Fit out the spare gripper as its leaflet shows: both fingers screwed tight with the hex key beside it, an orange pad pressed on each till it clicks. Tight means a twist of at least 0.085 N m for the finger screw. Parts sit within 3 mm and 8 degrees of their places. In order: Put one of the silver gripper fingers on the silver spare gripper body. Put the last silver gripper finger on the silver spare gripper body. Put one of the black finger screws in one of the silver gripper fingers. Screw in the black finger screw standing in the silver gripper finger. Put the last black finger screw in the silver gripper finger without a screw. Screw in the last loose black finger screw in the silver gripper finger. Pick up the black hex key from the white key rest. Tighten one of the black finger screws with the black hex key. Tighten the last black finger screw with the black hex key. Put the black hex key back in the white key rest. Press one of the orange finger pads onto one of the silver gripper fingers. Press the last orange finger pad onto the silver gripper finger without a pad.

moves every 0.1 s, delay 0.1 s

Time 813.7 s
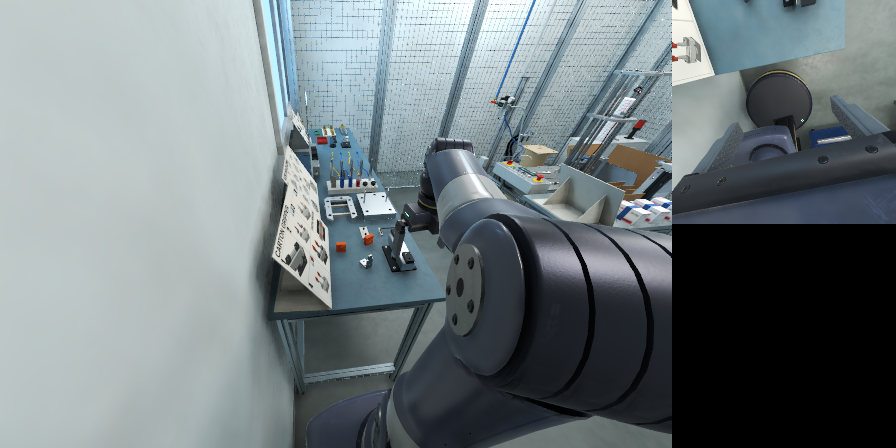C538 R548597350500600501598500521110e527527268

hold
B500498501
B498493504
R501500500 B497486508
B495479512
B494472516
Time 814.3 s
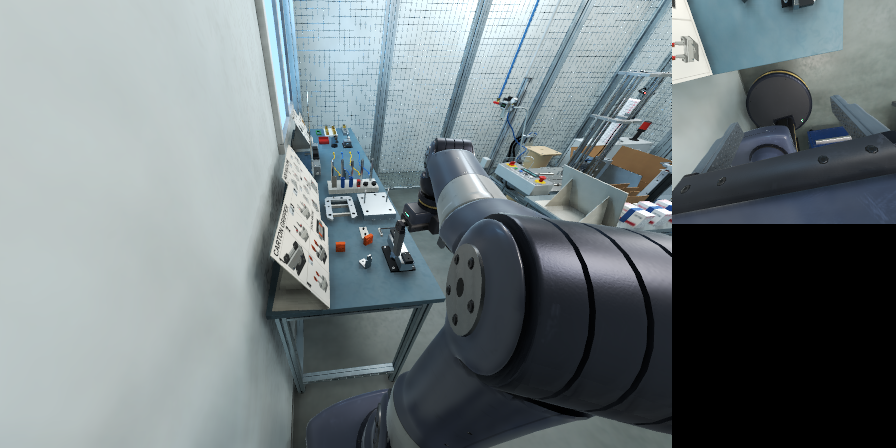C538 R548597350500600501598500521110e527527268

B493466519
B492460522
B490453526
B489448530
B489444532
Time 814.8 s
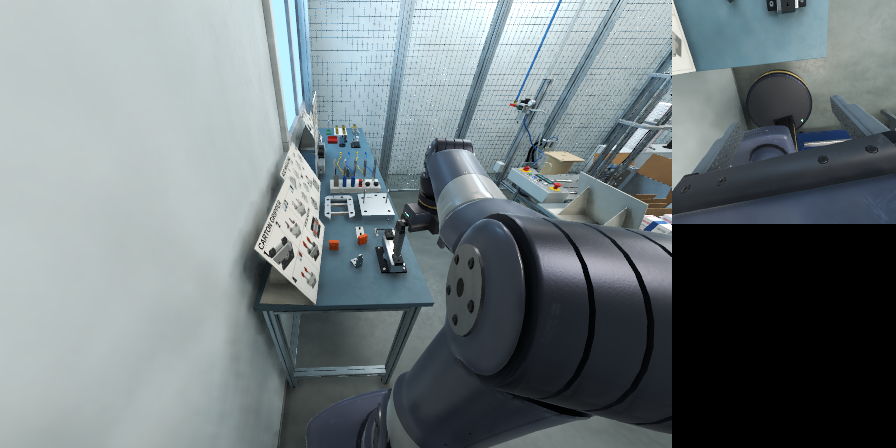C538 R548597350500600501598500521110e527527268

B488439535
B487435536
B487433537
B487431539
B486429541
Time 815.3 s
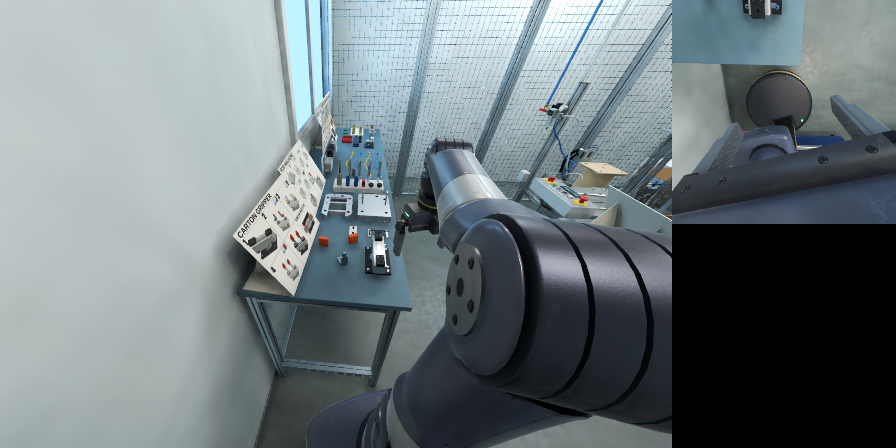C538 R548597350500600501598500521110e527527268

B486429540
B486427541
B487429540
B487431539
B487433538
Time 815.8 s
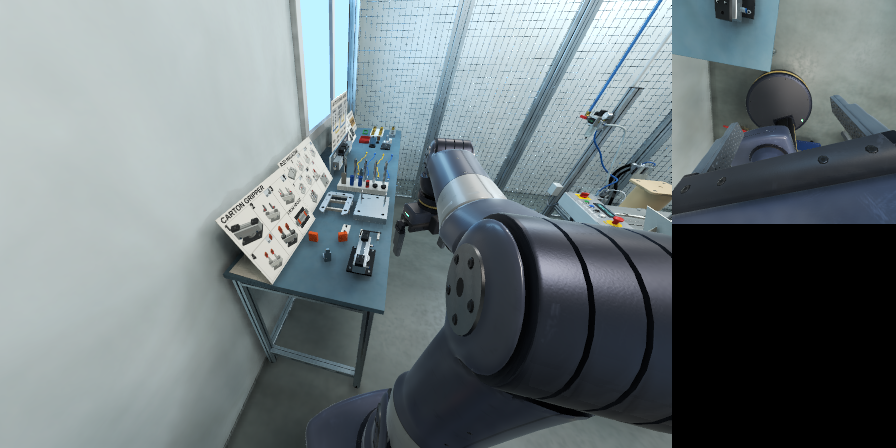C538 R548597350500600501598500521110e527527268

B487434537
B488438535
B489444532
B490449529
B490453527
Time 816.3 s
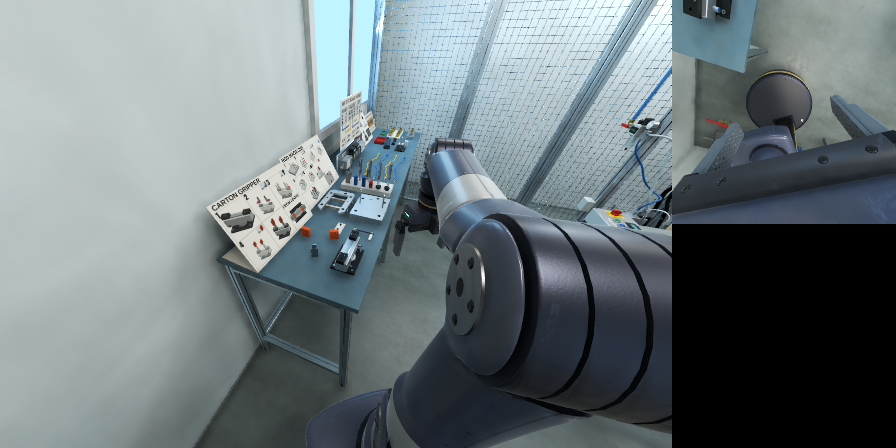C538 R548597350500600501598500521110e527527268

B491458524
B492464520
B494472516
B495479512
B497485509
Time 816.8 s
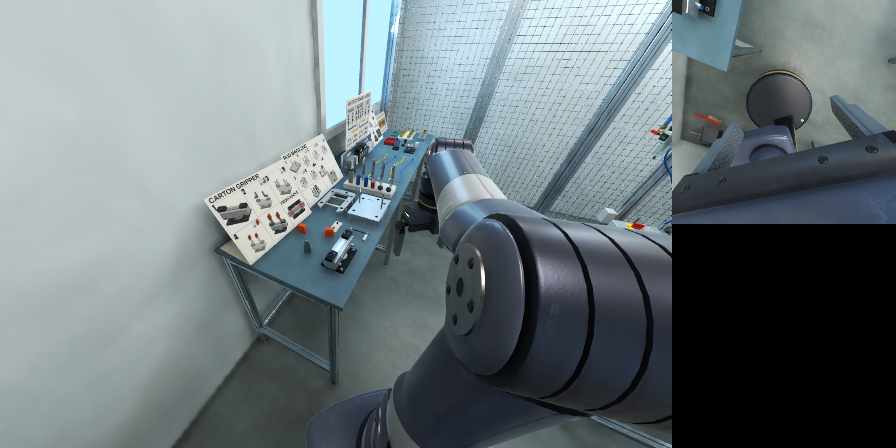C538 R548597350500600501598500521110e527527268

B498491505
B500496502
B502497501
B505493503
B507487505
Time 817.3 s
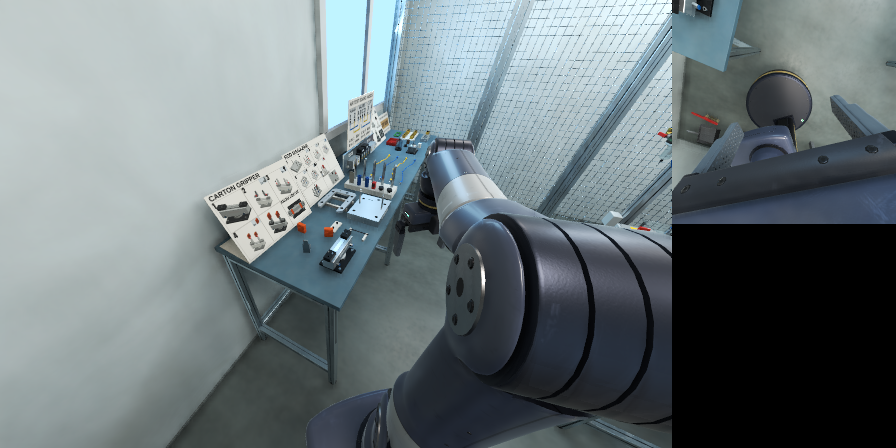C538 R548597350500600501598500521110e527527268

B510483507
B512479509
B514475510
B517471512
B519467514
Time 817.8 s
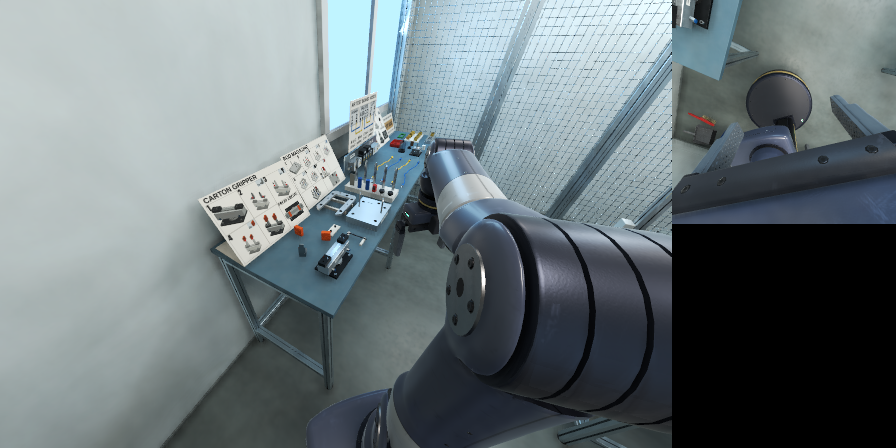C538 R548597350500600501598500521110e527527269

B521463515
B523460516
B526456518
B527454519
B529450521
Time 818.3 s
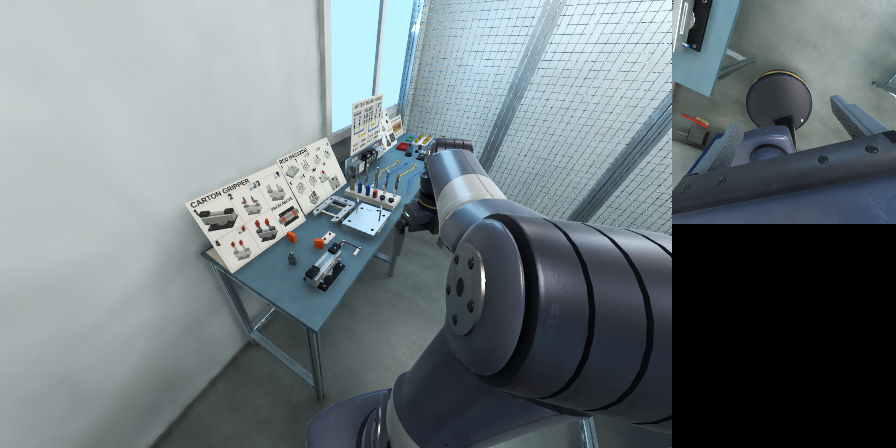C538 R548597350500600501598500521110e527527269

B530448522
B532445523
B534443524
B535441525
B536440525
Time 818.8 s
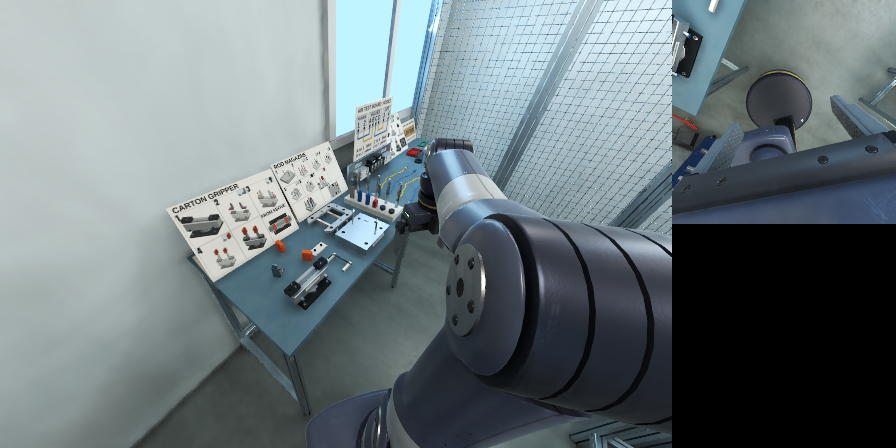C538 R548597350500600501598500521110e527527268

B537438526
B538436527
B537437526
B538435527
B538436527
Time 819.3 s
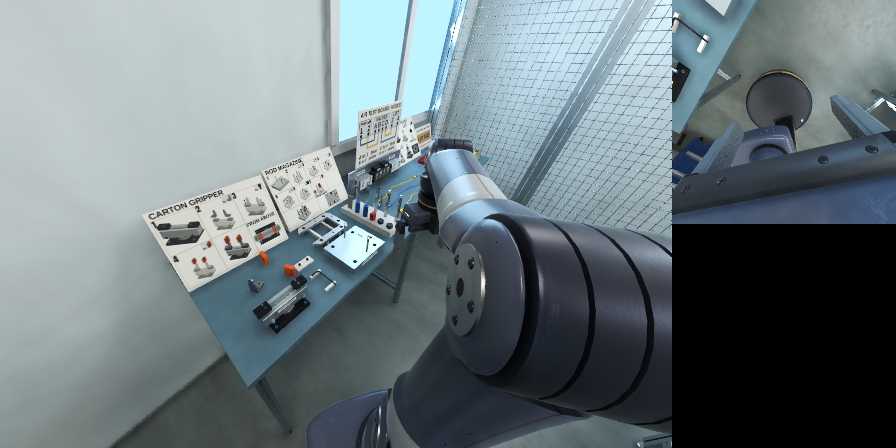C538 R548597350500600501598500521110e527527268

B539435527
B539435527
B537437526
B537437526
B537438526
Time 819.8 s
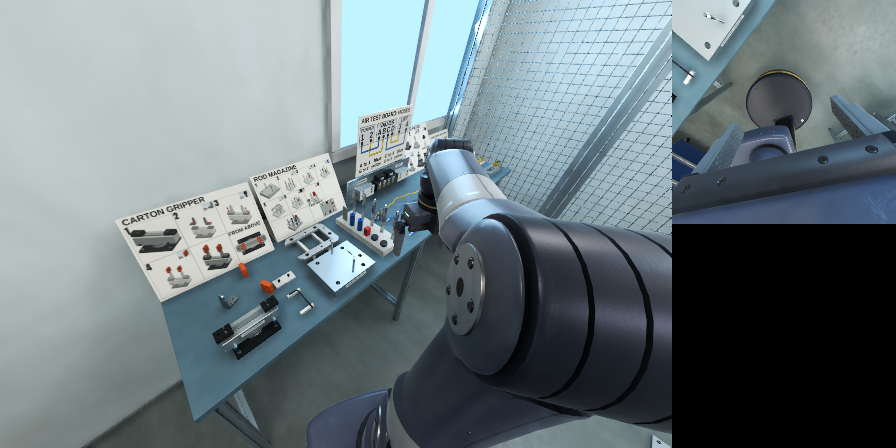C538 R548597350500600501598500521110e527527269

B536440525
B534442525
B533442524
B532445523
B531447522
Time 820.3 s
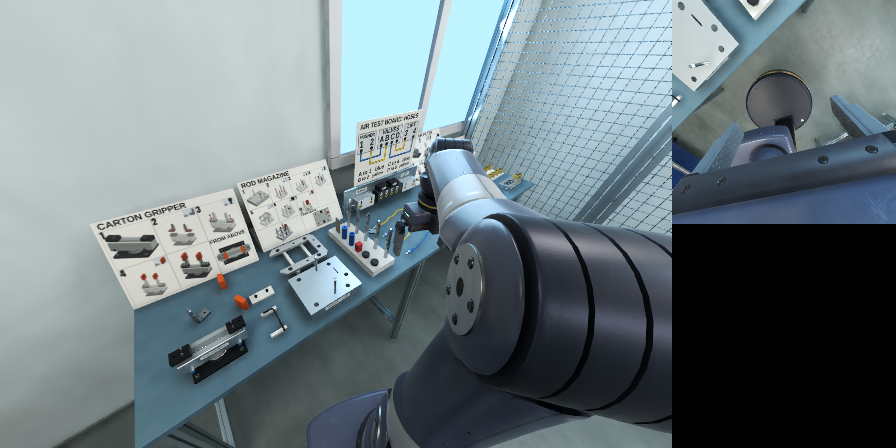C538 R548597350500600501598500521110e527527269

B530450521
B528453520
B526456519
B523459517
B521463515
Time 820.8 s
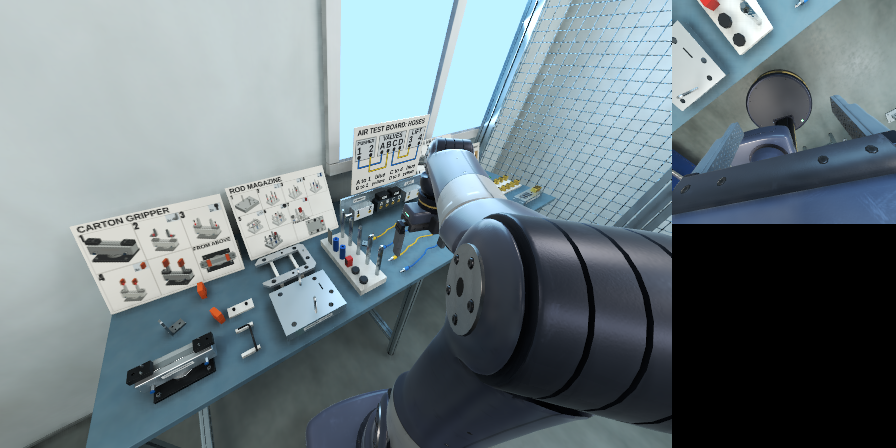C538 R548597350500600501598500521110e527527268

B519467513
B517471512
B515474511
B512478509
B510482507
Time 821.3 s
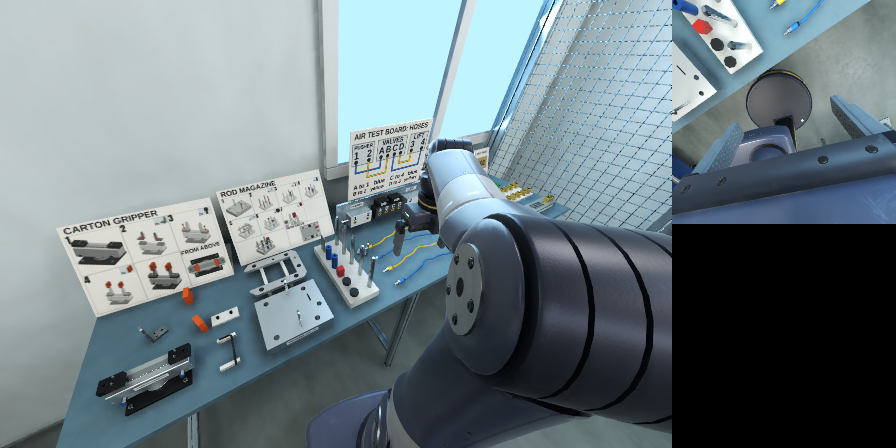C538 R548597350500600501598500521110e527527268

B508487505
B505491504
hold
hold
hold
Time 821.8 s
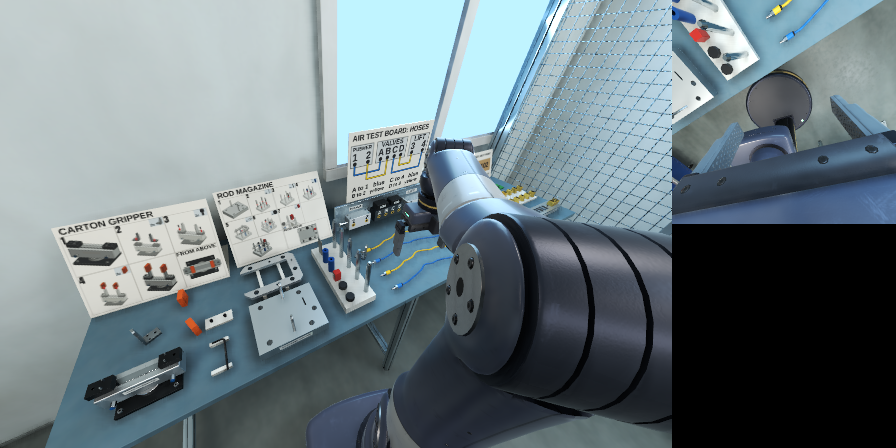C538 R548597350500600501598500521110e527527268

hold
hold
R498504506500493500460
R496508513500484500460
R493516525500471500460
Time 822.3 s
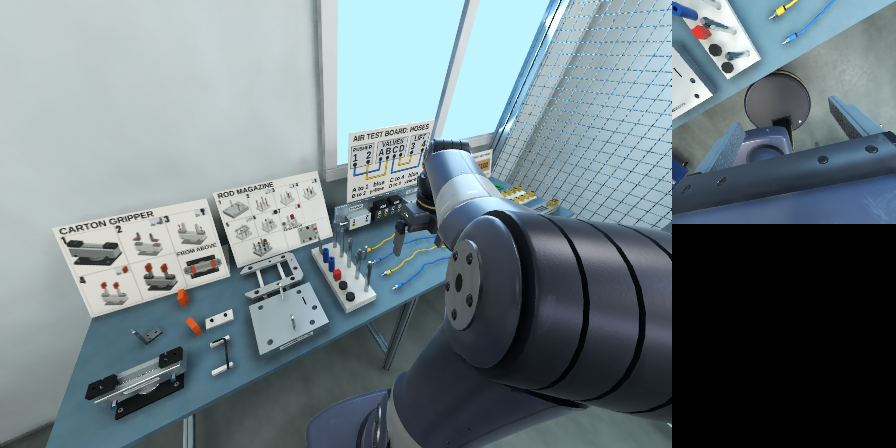C538 R547599353500600500595500532096e528527271

R490522534500459500460
R487526541500452500460
R486527542500450501460
R486527542500448501460
R486528543501447501465
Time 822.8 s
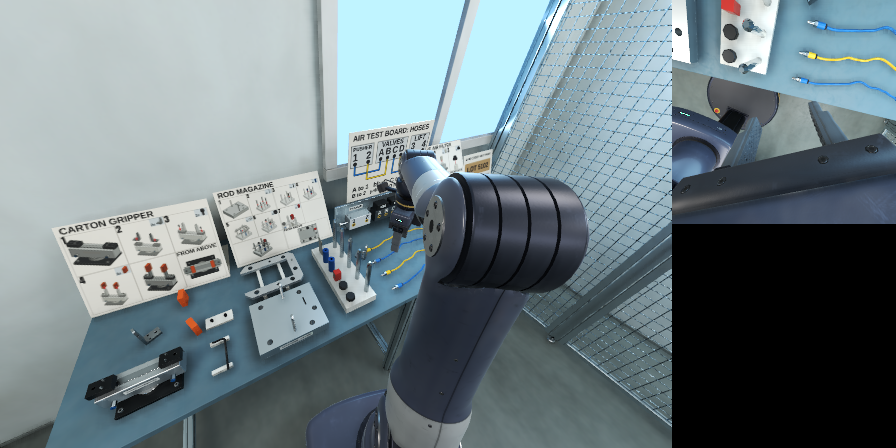C538 R541613373500600499536501593051e530531293

R486527543501448500500
R487527543501449500500
R486528543501448500500
R487528543501448501500
R486527543501448501500
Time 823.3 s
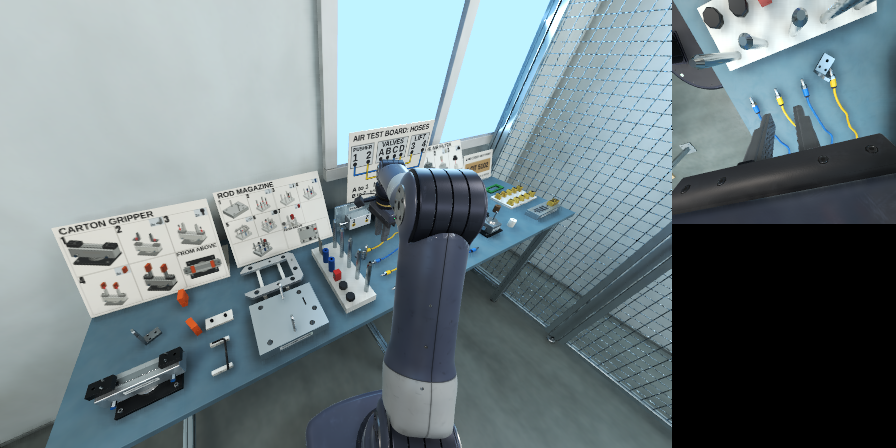C538 R533628397500600499444500583025e529542317

R487527541501450500500
R490529532501461500500
R494529520501474500500
R497523510501487500500
R499516503
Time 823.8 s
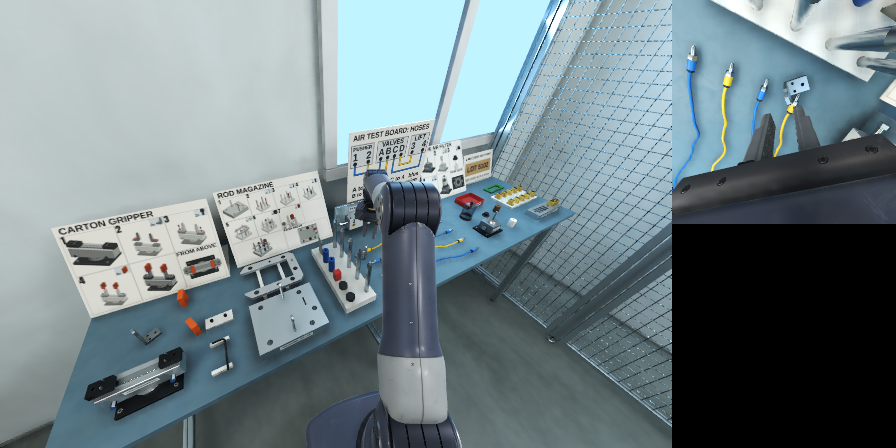C538 R529643411500600500406500534025e528555332

R501508500
R501503498500500500500
hold
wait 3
R501498499
hold
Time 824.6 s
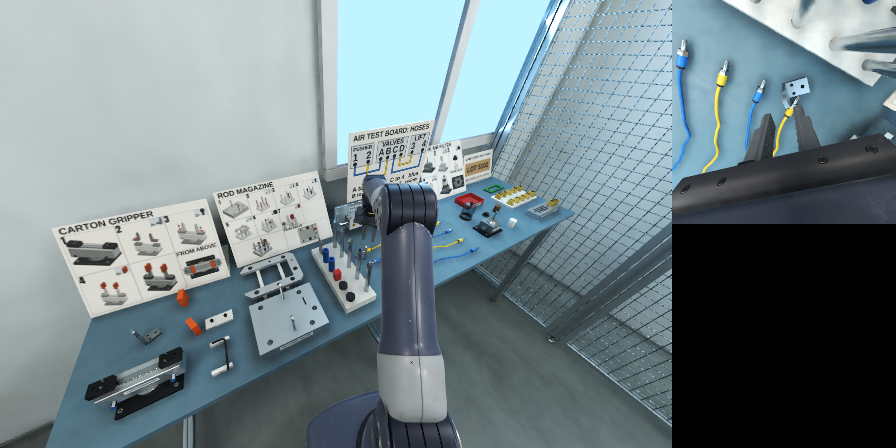C538 R529645411500600500406500534025e528556332

hold
R500499498
hold
hold
R500504499
R499510499
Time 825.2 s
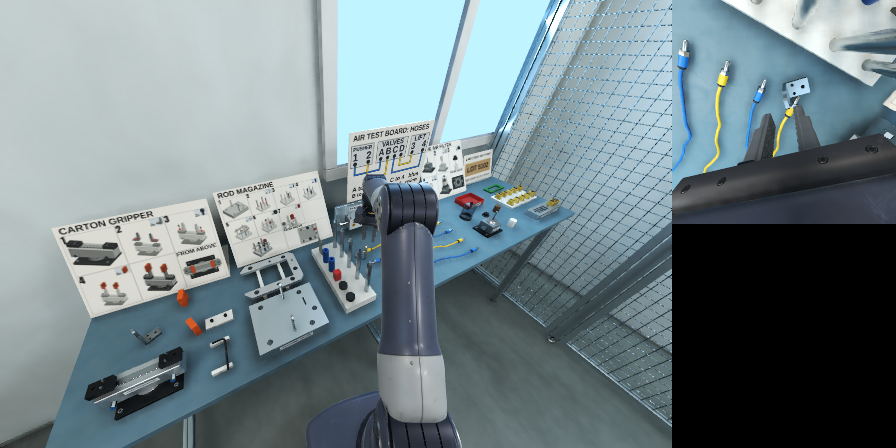C538 R529645411500600500406500534025e528556332

R498517499
R497522498500501501500
R498525498
R500525499
R500520499
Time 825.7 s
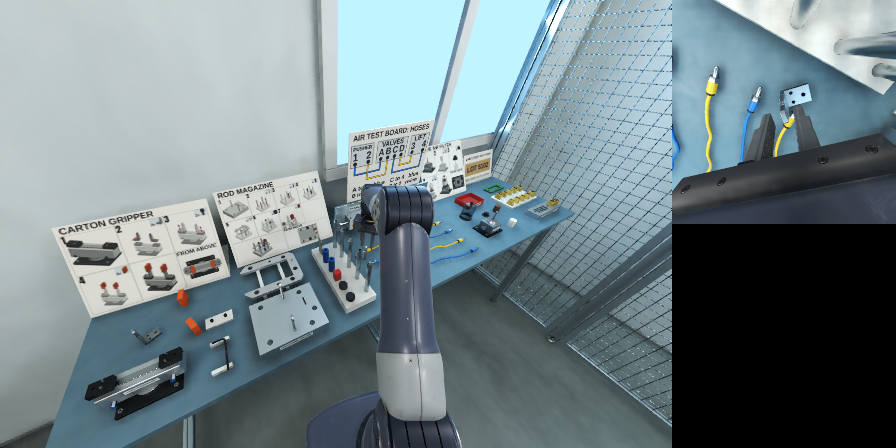C538 R528656411500600499406500535025e527560336

R500514499
R500507499
hold
hold
R501499499501500500474
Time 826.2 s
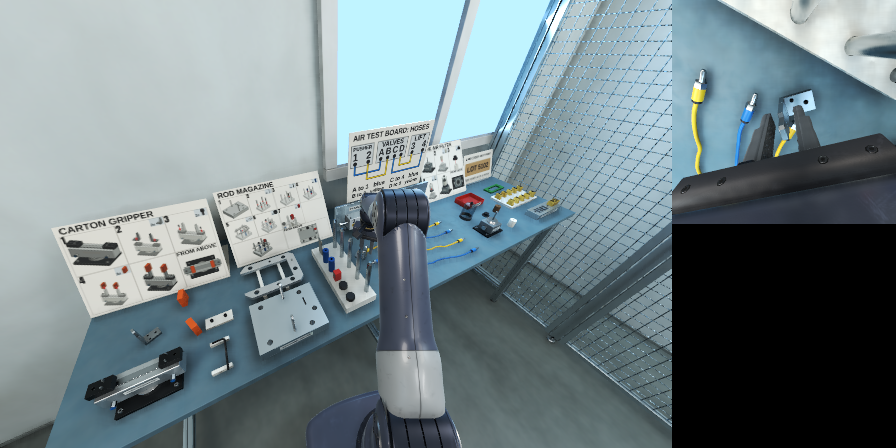C538 R528662411500600500406500535025e527561337

hold
hold
R500499499
hold
hold
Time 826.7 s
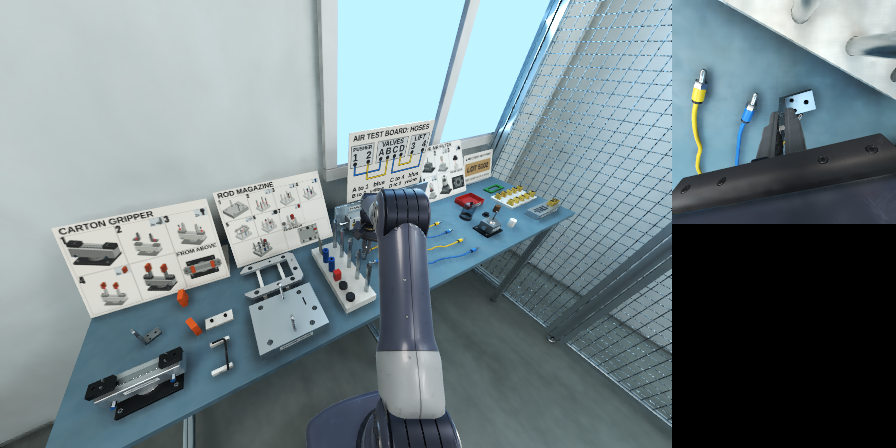C538 R528662411500600500406500535006e527561337

R500498499
R500489499
R501478500
R502465500
R503456500
R503449500
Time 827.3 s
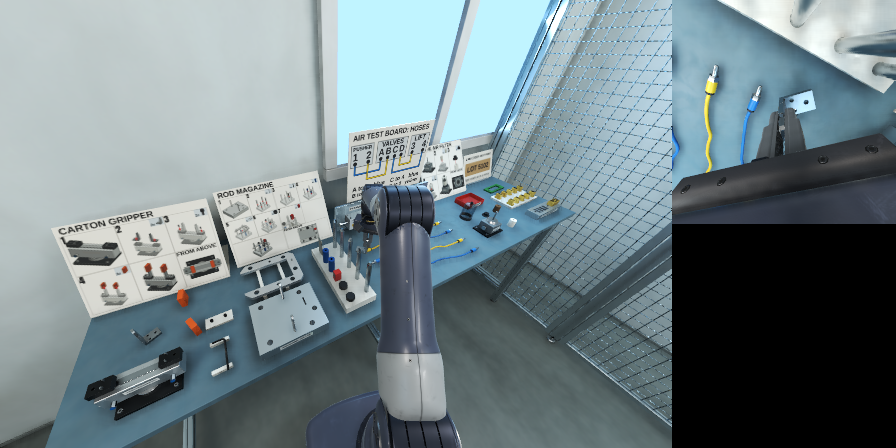C538 R528648411500600501406499535006e528556333

R502444500
R500442499
R499442497499502500500
R497450492499509500500
R495461487500519500500
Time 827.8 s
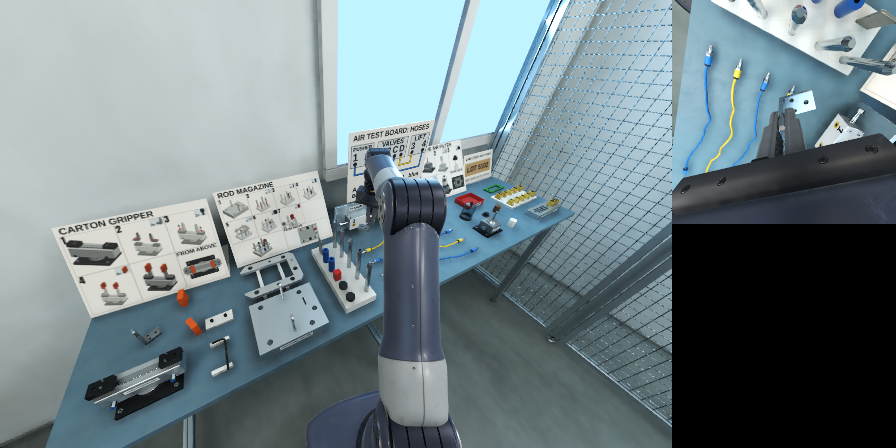C538 R528619410500600500408500540006e527549326

R492476479500533500500
R490489473500544500500
R489496470500549499500
R489497469500551499500
R489497468500551500500
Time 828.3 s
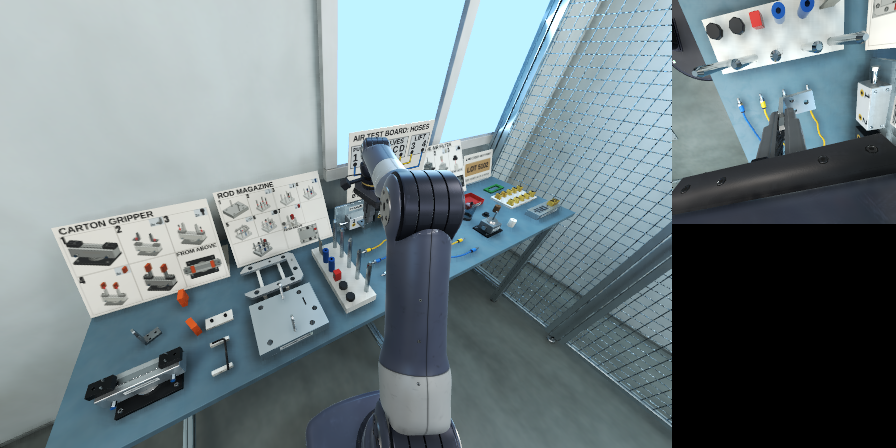C538 R522612397500600500464500593006e525540313

R489497469500551500500
R489497469500552500500
R489497469500552500500
R489497469500552500500
R489497470500549500500
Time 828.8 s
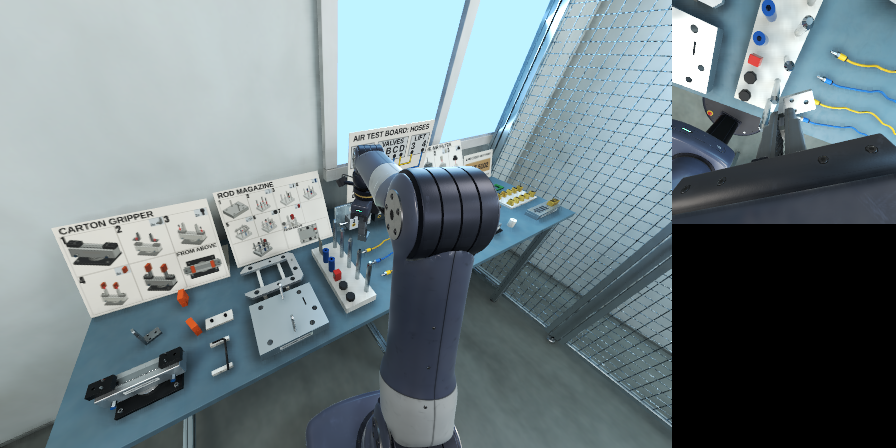C538 R516611380500600501556499583006e524533298

R490498473500544500500
R492498476500539500500
R495498483500527501500
R497498490500516501500
R499499496500508500500
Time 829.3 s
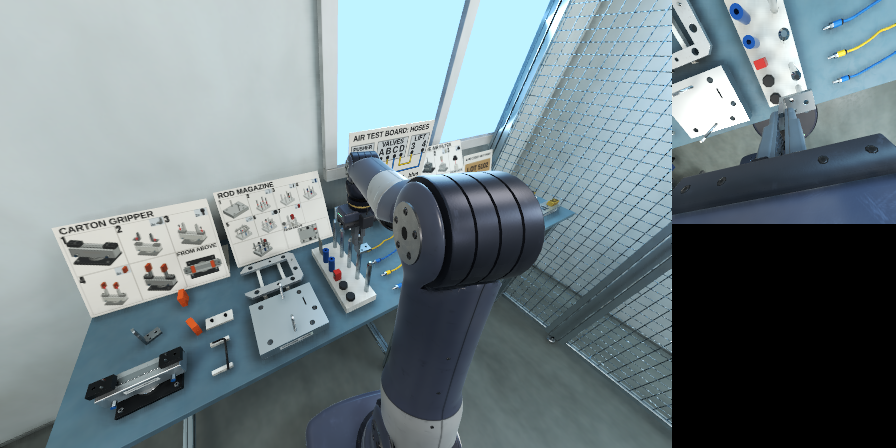C538 R512611370500600501593500537006e523530289

hold
hold
hold
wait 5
B500502500
B498507501
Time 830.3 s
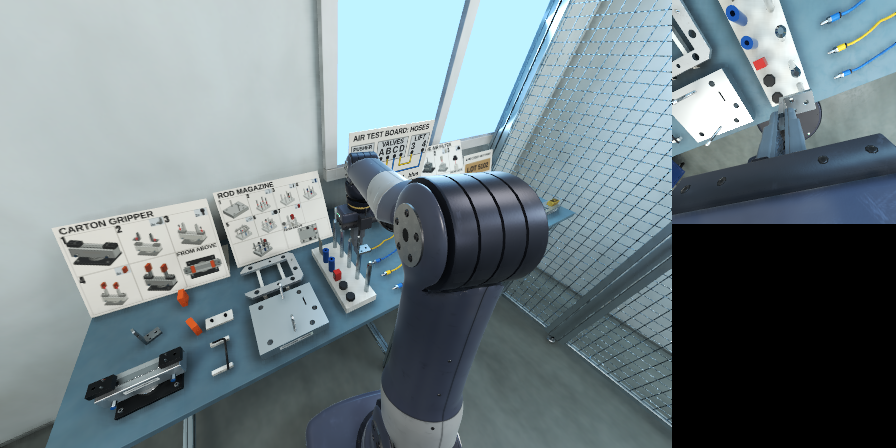C538 R512611370500600500594500535006e523530289

B496515502
B494524503
R499499499 B493532504
B491539506
B490546507
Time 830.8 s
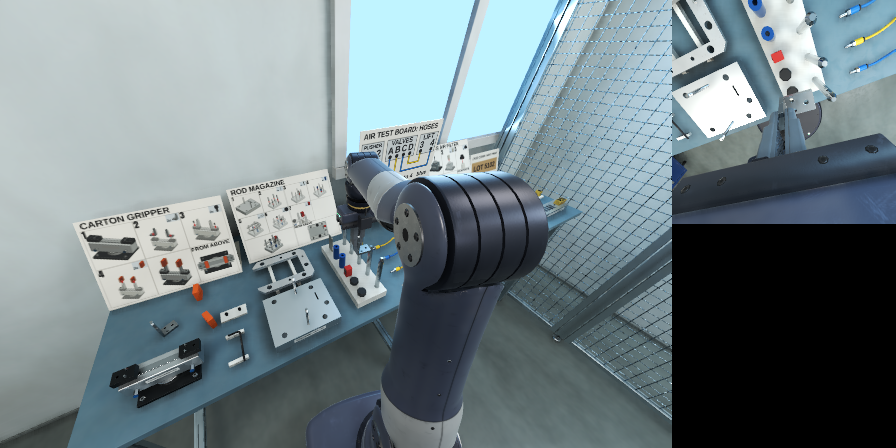C538 R512611370500600500594500535006e523530288

B488551507
B487558507
B486561508
B485564509
B484568510
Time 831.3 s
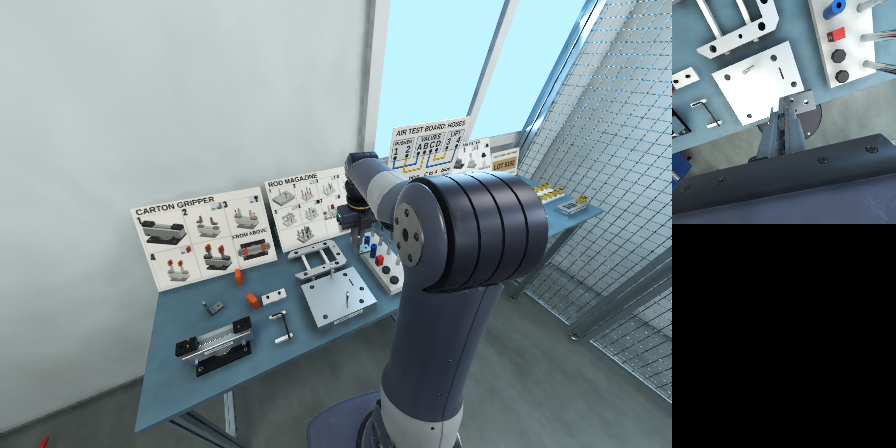C538 R512611370500600500594500535006e523530288

B483569510
B483570509
B484569509
B485567509
B485564509
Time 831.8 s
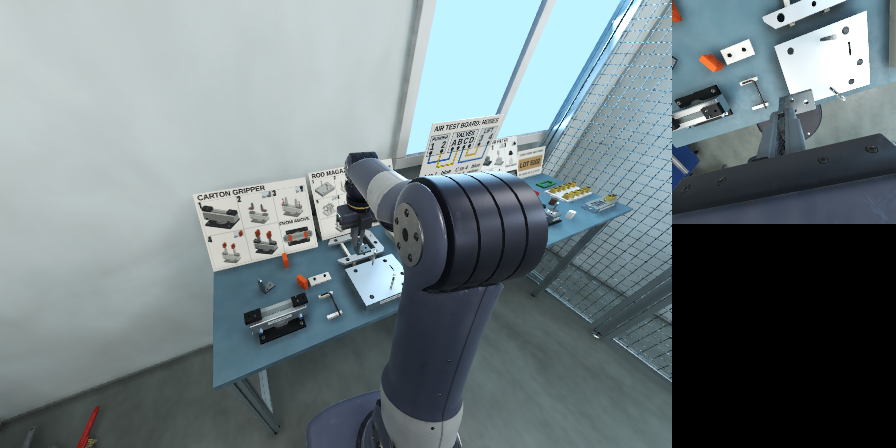C538 R512611370500600501594499535006e524530289

B485562508
B487557508
B489550507
B489546506
B491538505
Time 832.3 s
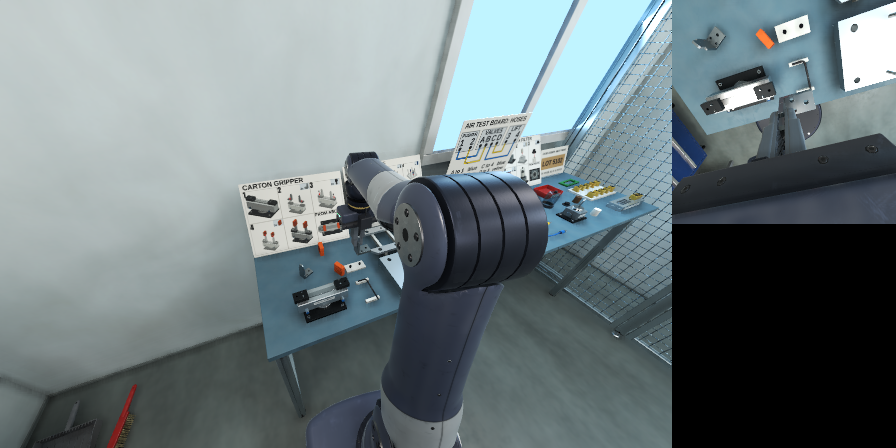C538 R512611370500600500594499535006e524530289

B493531505
B495523504
B496515502
B498507501
hold
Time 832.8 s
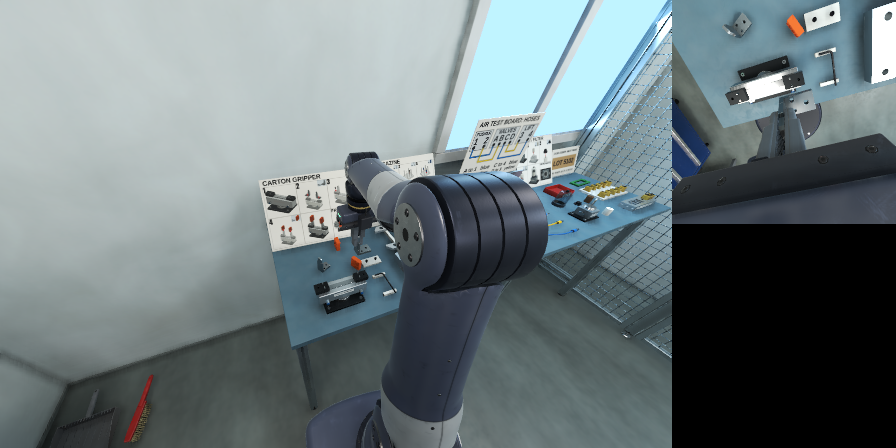C538 R512611370500600501594499535006e524530289

hold
hold
hold
R500503500
R501509501
R501518502
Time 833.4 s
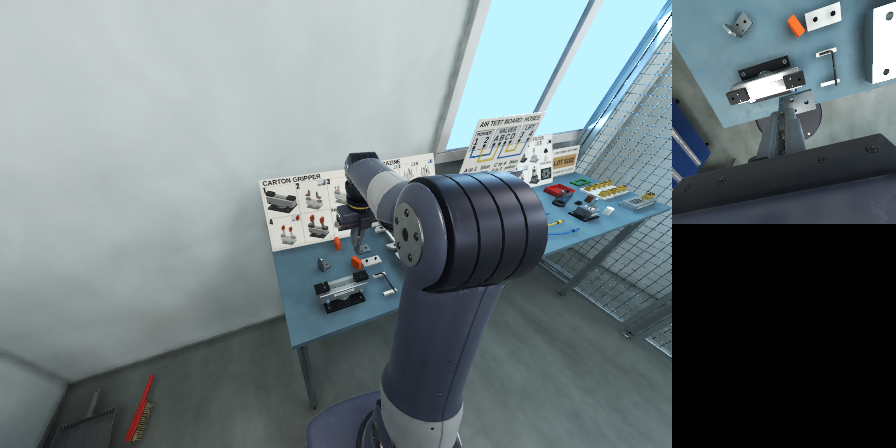C538 R512612370500600501594500535006e523530290

R501526503
R500531504500501500500
R500533505
R500529504
R501523503
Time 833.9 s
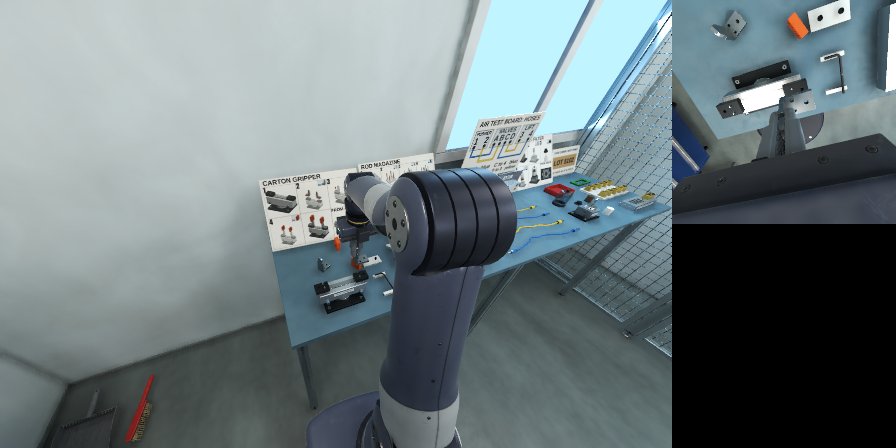C538 R512628372500600500594500534006e522532297

R501515502
R501509500
hold
hold
R500499500
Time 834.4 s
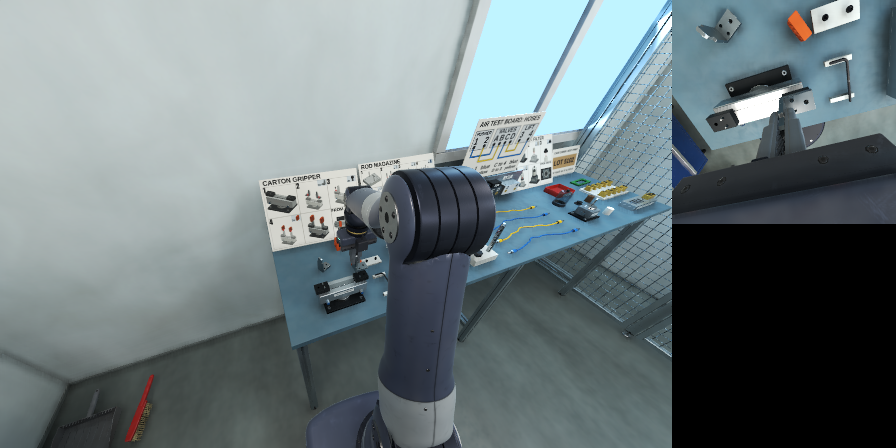C538 R512634373500600500594500534006e522533300

R500499500
hold
R502502497
R502506495
R502508494499500501500
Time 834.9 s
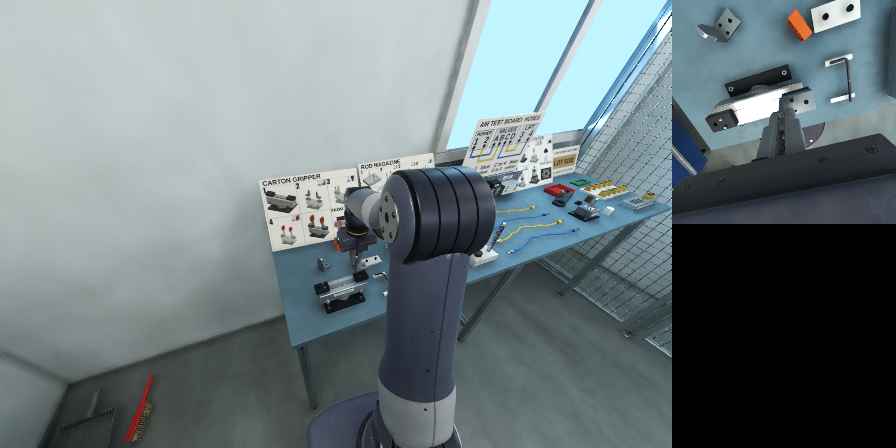C538 R512635372500600500594500534006e522533300

R502508494
R502507496
R501506498
R501506499
R501505499
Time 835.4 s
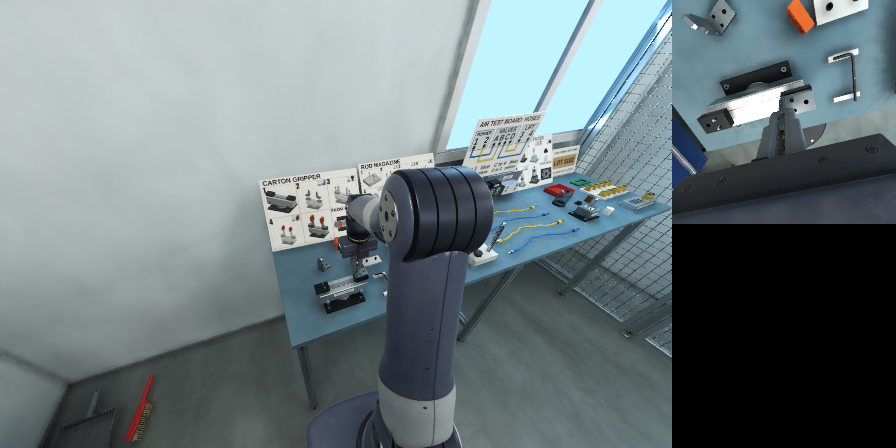C538 R513640371500600499594501534006e522534301

R500503500
hold
hold
R500501500500500500514
R500501500500500500512
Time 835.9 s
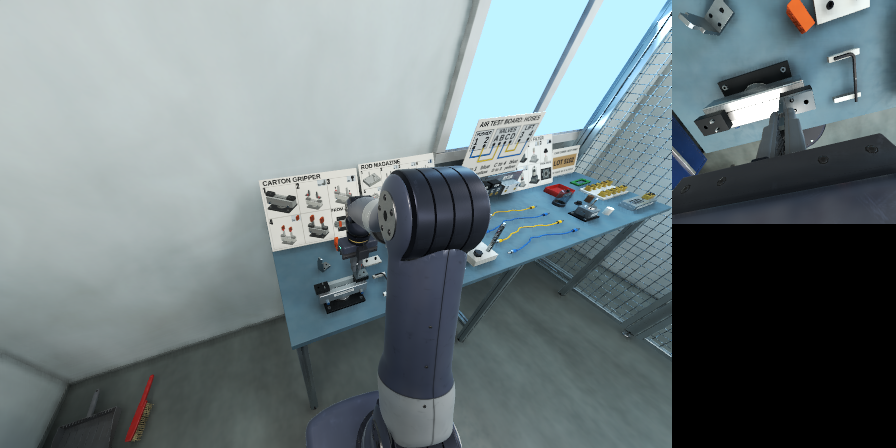C538 R513640371500600499594500534010e522534302

hold
R501499499
R501498499
R501490499
R500479500
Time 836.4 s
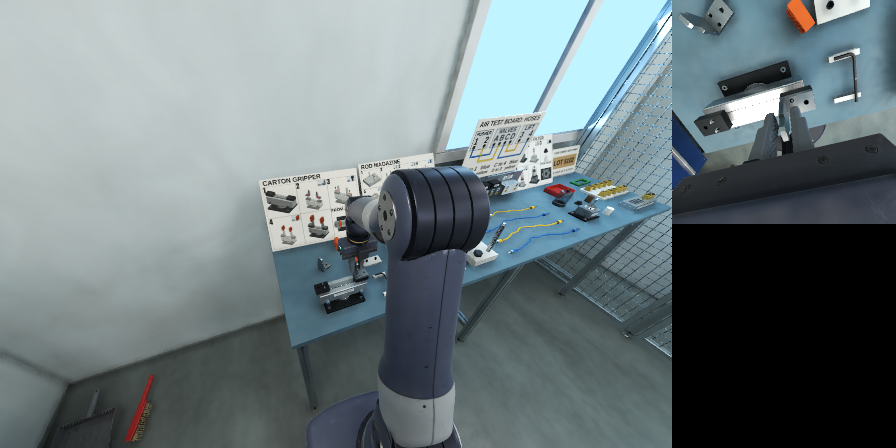C538 R513639371500600499594500534018e522534301

R500463500501501500500
R499454500500505500508
R493469504500519500500
R486493511500535500500
R481509515500546500500
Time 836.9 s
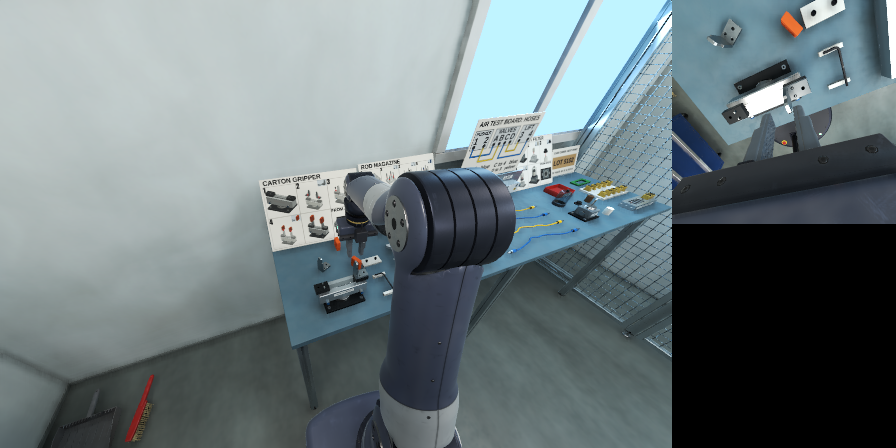C538 R510624373500600500600500506026e522532297

R480516516500550500500
R479519516500552500500
R479519515500552500500
R480518516500551500500
R480518516501551500500
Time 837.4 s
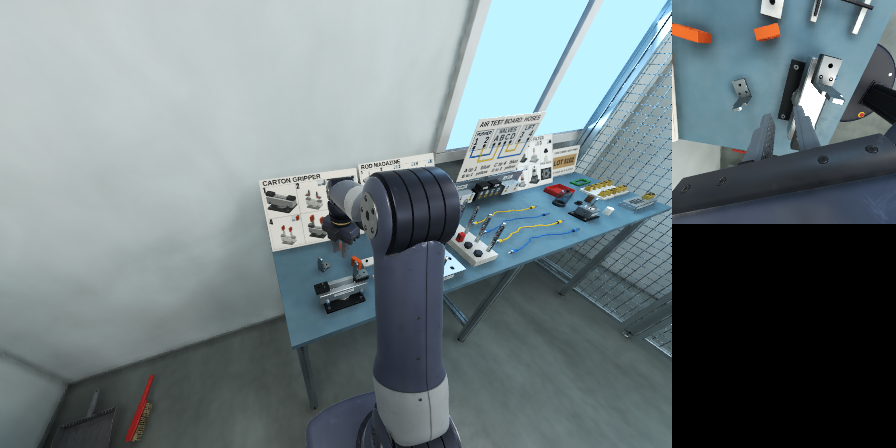C538 R498634382500600499563500422026e516538309

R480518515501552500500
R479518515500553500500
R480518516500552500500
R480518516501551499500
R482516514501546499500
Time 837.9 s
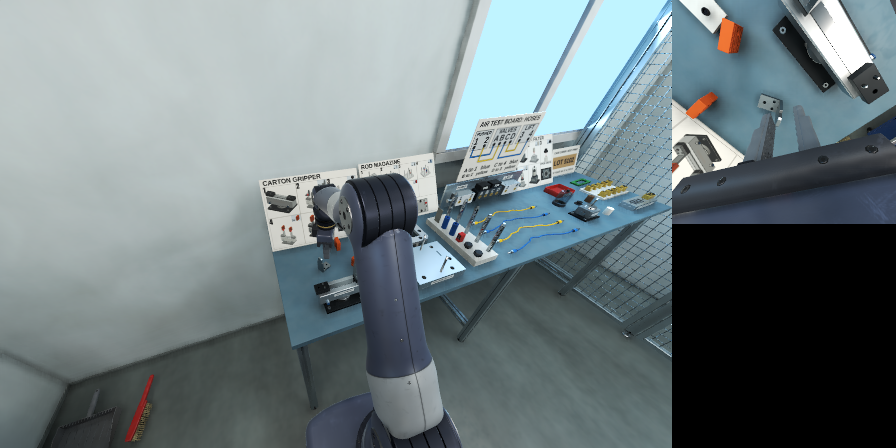C538 R487644391500600499471500404026e510546320

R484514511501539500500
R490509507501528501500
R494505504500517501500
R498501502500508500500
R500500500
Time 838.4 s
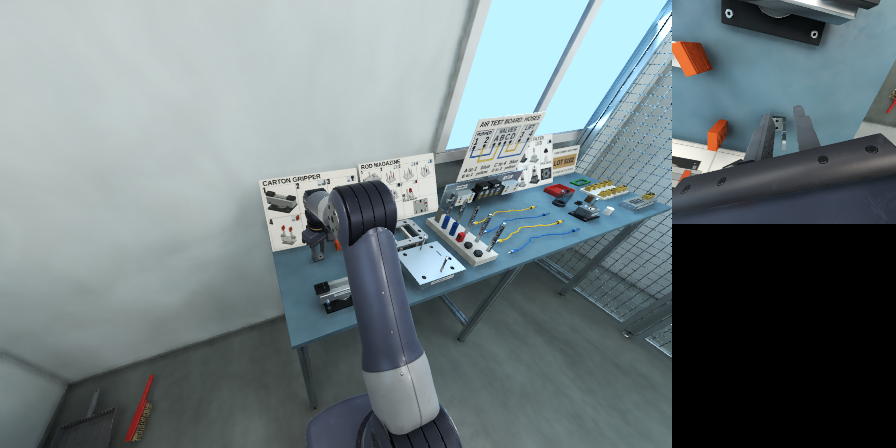C538 R482649395500600500432500427026e507551324

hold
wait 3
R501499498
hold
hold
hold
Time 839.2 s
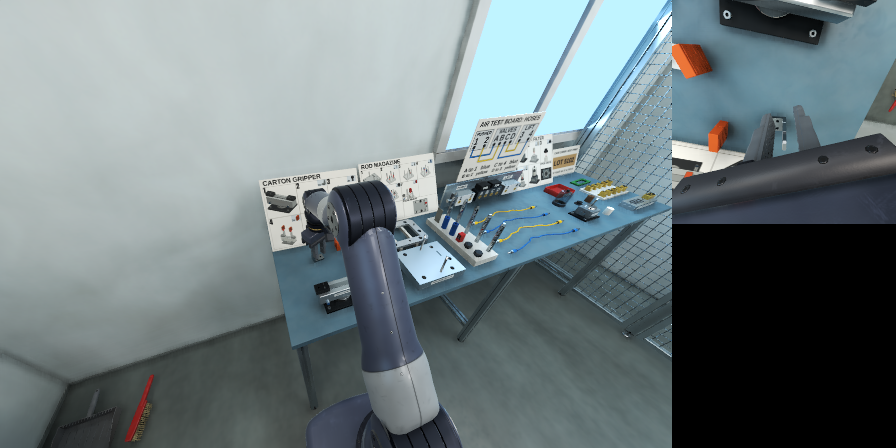C538 R482649395500600500432500427026e507551324

R497499505500504500500
R493499511500509500500
R488499520500516500500
R485499526501521500500
R487500523501518500500
R491499516500512500500
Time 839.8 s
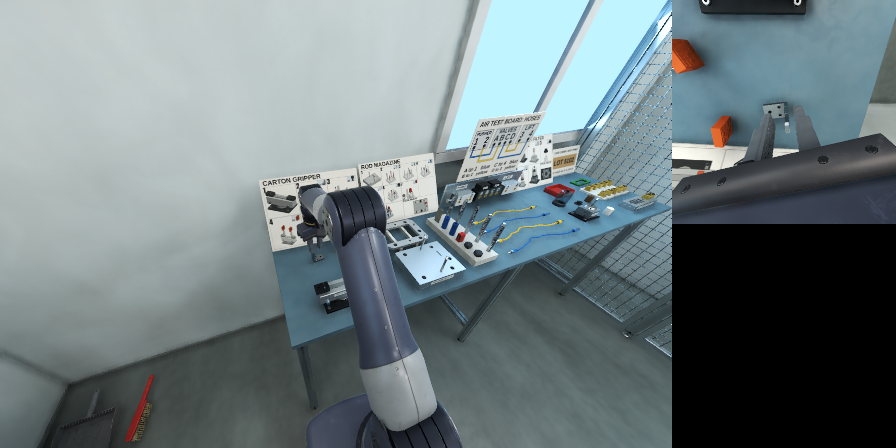C538 R476649404500600500416500446026e503559331

R496499507500506500500
R500499501
hold
hold
R501504500
